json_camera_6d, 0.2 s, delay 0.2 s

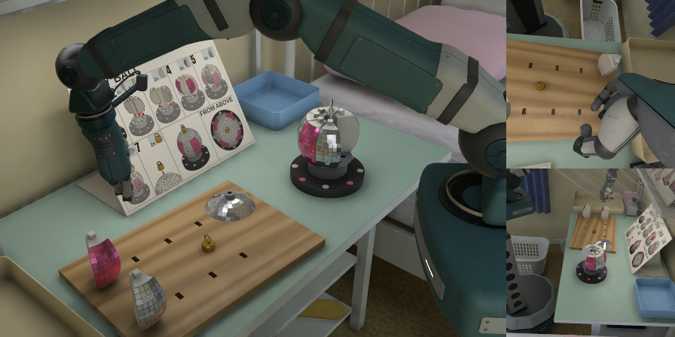R -226 18 1127, 6 38 92, 17 91 -39, 16, tips 17 25 107, 17 68 107, 6 44 74. Base. Camera 833, -1 -84 -55
{"arm": {"position": [-0.226, 0.018, 1.127], "rotation": [0.983, -0.182, 0.007, 0.170, 0.906, -0.388], "gripper": 0.016, "thumb": [0.017, 0.025, 0.107], "index": [0.017, 0.068, 0.107], "middle": [0.006, 0.044, 0.074]}, "base": [0.000, 0.000, 0.000]}

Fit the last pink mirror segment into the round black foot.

{"arm": {"position": [-0.293, 0.070, 1.099], "rotation": [0.743, -0.452, 0.494, 0.621, 0.741, -0.255], "gripper": 0.016, "thumb": [0.017, 0.025, 0.107], "index": [0.017, 0.068, 0.107], "middle": [0.006, 0.044, 0.073]}, "base": [0.000, 0.000, 0.000]}
